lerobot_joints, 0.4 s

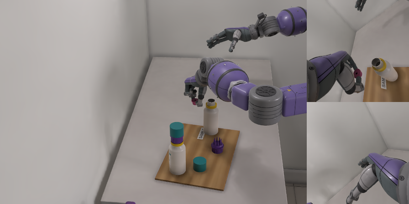R joints 78 81 -54 120 35 -23 127, 572 -242 259, 49 80 -36, 85 -52 0, 96, tips 15 -12 123, 21 106 124, 4 106 125, -13 107 122. L joints 117 36 -90 90 77 -52 2, 614 61 153, 14 10 -98, -60 80 -1, 12, tips 18 -27 106, 18 -65 108, 6 -43 65, -10 -41 57. Torso joints 400. Base. Camera 283 1551 1063, 27 -82 -51, -96 -29 -4
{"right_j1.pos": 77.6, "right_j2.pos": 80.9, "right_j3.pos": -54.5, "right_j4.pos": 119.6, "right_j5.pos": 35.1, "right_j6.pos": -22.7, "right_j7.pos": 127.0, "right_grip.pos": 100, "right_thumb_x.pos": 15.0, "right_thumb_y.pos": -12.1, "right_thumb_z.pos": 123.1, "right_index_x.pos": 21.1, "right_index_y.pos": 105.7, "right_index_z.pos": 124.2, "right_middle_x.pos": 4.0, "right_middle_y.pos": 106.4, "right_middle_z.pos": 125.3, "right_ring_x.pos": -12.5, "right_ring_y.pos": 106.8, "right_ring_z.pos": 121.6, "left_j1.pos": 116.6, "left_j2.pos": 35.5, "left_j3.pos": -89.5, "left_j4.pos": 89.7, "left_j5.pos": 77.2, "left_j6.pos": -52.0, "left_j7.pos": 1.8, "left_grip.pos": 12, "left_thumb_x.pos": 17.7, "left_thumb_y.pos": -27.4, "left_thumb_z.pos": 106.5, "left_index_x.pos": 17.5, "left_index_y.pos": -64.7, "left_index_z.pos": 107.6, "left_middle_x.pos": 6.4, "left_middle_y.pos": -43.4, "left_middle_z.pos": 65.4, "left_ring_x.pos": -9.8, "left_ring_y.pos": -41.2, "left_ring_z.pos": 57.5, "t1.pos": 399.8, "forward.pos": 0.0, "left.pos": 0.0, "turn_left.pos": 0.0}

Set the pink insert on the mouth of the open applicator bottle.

{"right_j1.pos": 77.8, "right_j2.pos": 80.8, "right_j3.pos": -54.5, "right_j4.pos": 119.6, "right_j5.pos": 35.4, "right_j6.pos": -22.9, "right_j7.pos": 126.8, "right_grip.pos": 100, "right_thumb_x.pos": 14.9, "right_thumb_y.pos": -12.0, "right_thumb_z.pos": 123.1, "right_index_x.pos": 21.1, "right_index_y.pos": 105.6, "right_index_z.pos": 124.3, "right_middle_x.pos": 3.9, "right_middle_y.pos": 106.3, "right_middle_z.pos": 125.3, "right_ring_x.pos": -12.6, "right_ring_y.pos": 106.7, "right_ring_z.pos": 121.6, "left_j1.pos": 119.9, "left_j2.pos": 35.0, "left_j3.pos": -89.9, "left_j4.pos": 102.2, "left_j5.pos": 69.7, "left_j6.pos": -58.0, "left_j7.pos": 20.5, "left_grip.pos": 0, "left_thumb_x.pos": 17.6, "left_thumb_y.pos": -32.0, "left_thumb_z.pos": 104.2, "left_index_x.pos": 18.8, "left_index_y.pos": -57.5, "left_index_z.pos": 104.6, "left_middle_x.pos": 6.4, "left_middle_y.pos": -44.4, "left_middle_z.pos": 62.9, "left_ring_x.pos": -9.8, "left_ring_y.pos": -42.6, "left_ring_z.pos": 55.6, "t1.pos": 399.4, "forward.pos": 0.0, "left.pos": 0.1, "turn_left.pos": 0.0}
